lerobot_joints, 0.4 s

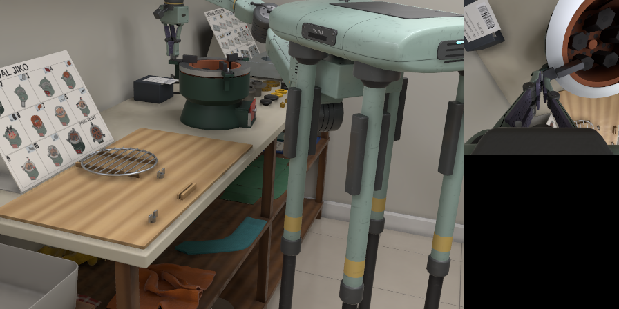R joints 10 123 -98 46 120 -107 105, 818 165 229, 0 0 -100, -92 -39 0, 3. Torso joints 601. Base. Camera -1030 949 606, 82 -45 -35, -47 -88 3
{"j1.pos": 10.0, "j2.pos": 123.2, "j3.pos": -98.5, "j4.pos": 45.6, "j5.pos": 120.1, "j6.pos": -107.3, "j7.pos": 104.7, "grip.pos": 3, "t1.pos": 600.7, "forward.pos": 0.0, "left.pos": 0.0, "turn_left.pos": 0.0}

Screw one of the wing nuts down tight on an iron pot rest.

{"j1.pos": 9.7, "j2.pos": 123.7, "j3.pos": -100.1, "j4.pos": 45.1, "j5.pos": 121.5, "j6.pos": -106.9, "j7.pos": 156.0, "grip.pos": 0, "t1.pos": 600.7, "forward.pos": 0.0, "left.pos": 0.0, "turn_left.pos": 0.0}
